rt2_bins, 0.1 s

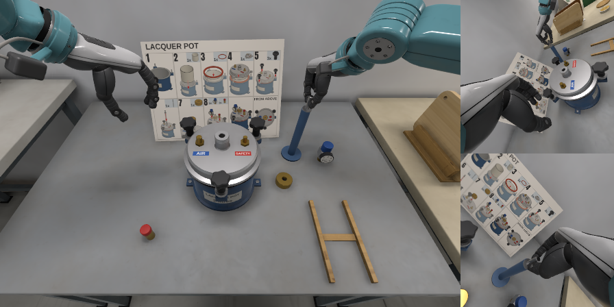R 611 -200 967, 0 0 -100, 99 17 0, 0, tips 15 37 124, 16 58 125, 6 44 71. L 499 177 1033, 0 0 -100, -71 70 0, 42, tips 15 -18 125, 21 -75 125, 4 -75 125. Base. Head 0 50. Camera 177 0 1281, 64 0 -77, 0 -100 0

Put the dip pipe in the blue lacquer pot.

0 128 128 131 128 128 128 255 128 128 128 128 128 128 128 128 127 128 128 128 128 128 128 144 128 128 128 128 128 128 128 128 128 128 128 128 128 128
